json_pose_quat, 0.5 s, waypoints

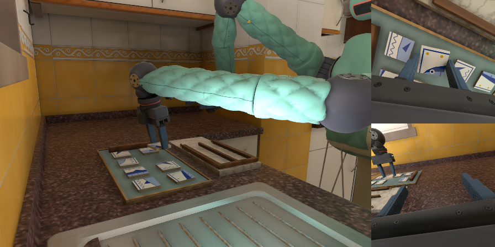R 586 -508 1040, 99 12 -1, 12 -99 7, 110. L 876 -180 970, -21 -5 -98, -22 97 0, 54. Camera 1121 553 1189, -41 -89 -20, -91 42 0
{"right": {"position": [0.586, -0.508, 1.040], "rotation": [0.016, -0.708, -0.068, -0.703], "gripper": 0.110}, "left": {"position": [0.876, -0.180, 0.970], "rotation": [0.105, 0.112, -0.988, 0.011], "gripper": 0.054}}

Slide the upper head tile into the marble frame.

{"right": {"position": [0.586, -0.507, 1.039], "rotation": [0.016, -0.708, -0.069, -0.703]}, "left": {"position": [0.839, -0.207, 0.982], "rotation": [0.091, 0.502, -0.858, 0.051], "gripper": 0.044}}
